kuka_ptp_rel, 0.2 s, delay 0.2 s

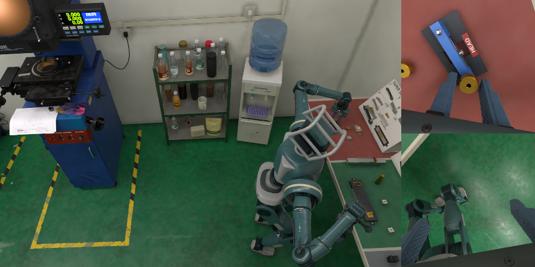R joints 13 94 25 135 -59 113 -116, 242 -332 212, 0 1 -100, -21 -98 -1, 110. L joints 53 106 -63 102 -83 80 -118, 294 564 51, -1 1 -100, -89 45 1, 31. Torso joints 338. Base. Camera -226 -1044 1654, -18 61 -77, 97 24 -3

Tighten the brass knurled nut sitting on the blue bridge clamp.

R: PTP_REL {A1 -0.05, A2 0.14, A3 -0.01, A4 0.00, A5 0.03, A6 -0.13, A7 -0.02}
L: PTP_REL {A1 -1.44, A2 0.15, A3 1.04, A4 -0.17, A5 0.46, A6 -0.38, A7 23.50}
